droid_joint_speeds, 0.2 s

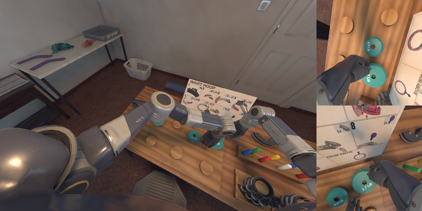R joints 57 65 -91 65 -104 80 -108, 492 -307 100, -31 64 -71, 34 -62 -71, 14, tips 23 78 101, 21 106 124, 4 107 126, -12 106 122, -28 104 102. L joints -31 74 -101 43 -99 64 27, 451 -242 100, 47 -53 -71, 43 -56 71, 13, tips 23 -77 101, 21 -104 125, 4 -106 125, -12 -107 122, -28 -104 102. Torso joints 622. Base. Camera 107 17 737, 60 16 -78, 26 -97 0

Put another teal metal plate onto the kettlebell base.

[0.01, -0.14, -0.06, -0.11, -0.03, -0.17, -0.11, 0.86, 0.000, 0.000, 0.000, 0.000, 0.000, 0.000, 0.000, 0.000, 0.000, 0.000, 0.000, 0.000, 0.000, 0.000, 0.000, -0.16, -0.14, -0.05, -0.25, -0.06, -0.15, -0.07, 0.87, 0.000, 0.000, 0.000, 0.000, 0.000, 0.000, 0.000, 0.000, 0.000, 0.000, 0.000, 0.000, 0.000, 0.000, 0.000, 0.000, 0.000, 0.000, 0.00]
